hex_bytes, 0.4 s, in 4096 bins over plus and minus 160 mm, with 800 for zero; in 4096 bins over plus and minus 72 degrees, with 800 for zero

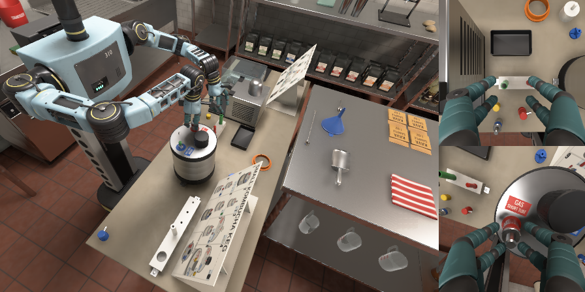R -65 661 654, -1 100 0, -4 0 -100, 37, tips 18 -27 131, 19 26 131, -19 17 128, -19 -17 128. L 59 730 844, 31 94 -15, -43 0 -90, 50, tips 19 33 131, 19 -32 131, -19 -32 131, -19 32 131. Base. Camera 1682, 5 78 63, 100 -7 0

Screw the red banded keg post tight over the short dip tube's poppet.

83D8017FF80E800284ADA8008137FD8008008008008178078007E38137FD8007FD8008008008E8800800800800800800800800800800800800800800800
